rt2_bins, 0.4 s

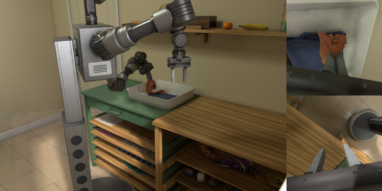R 432 -290 332, 0 0 -100, -98 22 0, 48. L 528 391 153, 39 7 -92, 91 16 39, 7. Base. Camera -150 -1420 704, 30 89 -34, 94 -33 -4

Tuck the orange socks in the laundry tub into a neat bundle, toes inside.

0 128 128 128 128 128 128 143 130 127 115 126 142 124 237 128 128 128
